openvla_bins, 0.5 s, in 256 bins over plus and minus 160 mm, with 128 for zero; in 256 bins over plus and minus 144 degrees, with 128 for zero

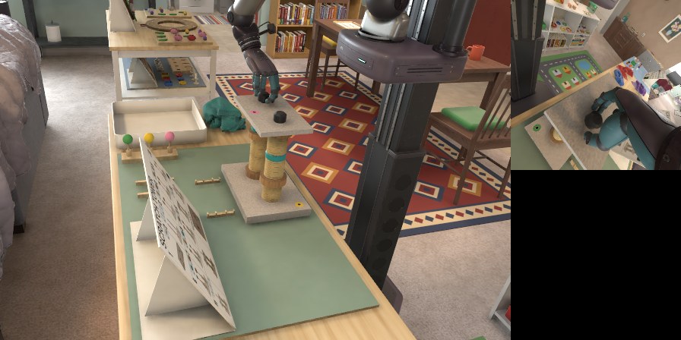R 25 -223 1275, -8 86 51, 64 44 -63, 44, tips 15 17 124, 24 76 125, 6 76 125, -10 40 66, -21 39 60. Base. Camera 773, 8 -86 -51

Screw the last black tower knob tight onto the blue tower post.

128 129 127 132 87 104 81 128 138 128 128 119 128 128 119 128 128 128 128 128 128 128 128 128 128
